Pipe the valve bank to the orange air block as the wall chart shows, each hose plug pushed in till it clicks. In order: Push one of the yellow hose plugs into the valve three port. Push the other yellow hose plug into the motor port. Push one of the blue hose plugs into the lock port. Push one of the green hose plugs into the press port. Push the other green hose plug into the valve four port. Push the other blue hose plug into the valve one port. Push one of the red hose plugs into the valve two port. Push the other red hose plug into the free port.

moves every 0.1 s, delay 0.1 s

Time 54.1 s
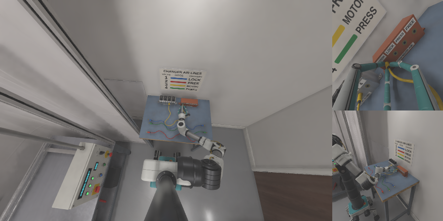C564 R545778402515531594514594467015t500485700i511506701m487506703e597730276

R498497501i493497496m509497494
R498498493t500496502i488497495m510498494
R497498486t500493503i484497493m515496493
R497499481t500491503i481496492m519494492
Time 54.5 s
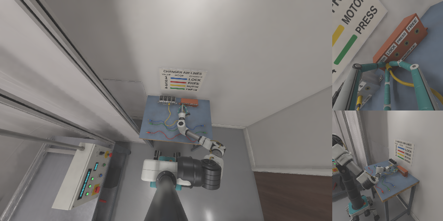C564 R545778401515530594514594468014t500486700i512505700m488506700e597730275

R497500480t500496500i478497491m523493491
R498500484
hold
hold
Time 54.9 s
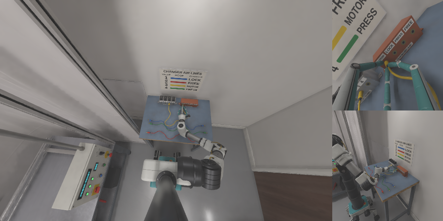C564 R545778396514530594514594468012t500480701i507503698m492504698e599731272

hold
Rt500503499i509505500m491505500
Ri514508499m487508499
Ri512507498m488507498
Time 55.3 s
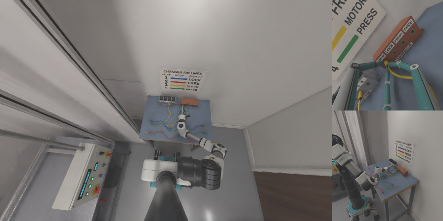C564 R545778396514530594514594468015t500481700i510505697m490505698e599731272

Ri507504501m493504501
Ri499500502m502500502
Ri496499503m504498502
Rm505498501
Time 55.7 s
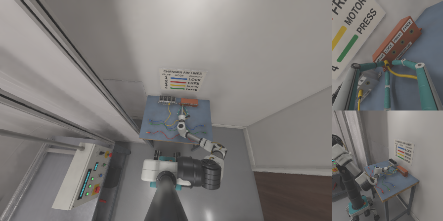C564 R545778396514530594514594468028t500482700i519510698m481511699e599731272

hold
hold
hold
R499491498498501500500e505495502
R499481495495502501500e508493503
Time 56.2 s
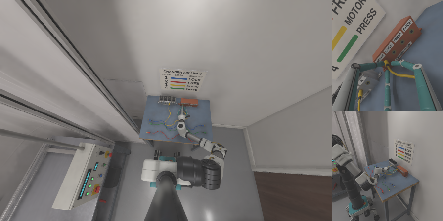C564 R545778396514530594514594468023t500482700i516509700m485509699e599731272

R502467490492508503500
R506461485489513504500
R509462481489518505500
R511470479490521504500
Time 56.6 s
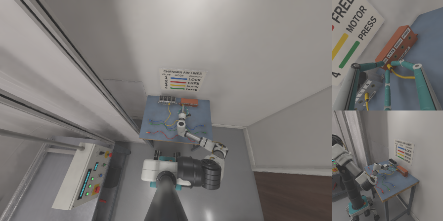C564 R546769392522539589507591459023t500482700i516509700m485509699e600729273

R513479478492523504500
R515485477494524504500
R517489475495525505500
R518492473496525505500
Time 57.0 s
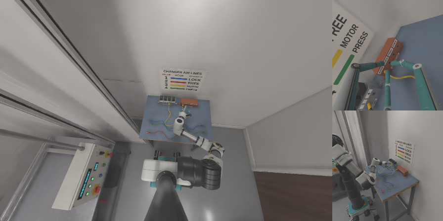C564 R553763385540549578490586451023t500482700i516509700m485509699e595732274

R519494472497525505500
R520496472497525504500
R521498472498525504500
R521499472499526504500
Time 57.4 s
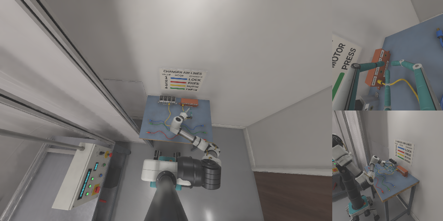C564 R561761375557554562471583453023t500482700i516509700m485509699e588736274

R521500472499526505500e476514490
R521501471500525505500e468518484
R522503471500525505500e462521478
R523504471500525504500e459520478
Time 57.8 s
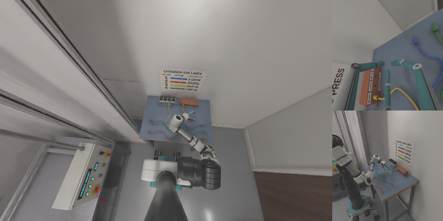C564 R569762364568559543454581463023t500482700i516509700m485509699e580741271

R524506471500525504500e456518479
R524509472500525504500e455516480
R525516472501525504500e455513480
R526523473501525504500e455511481
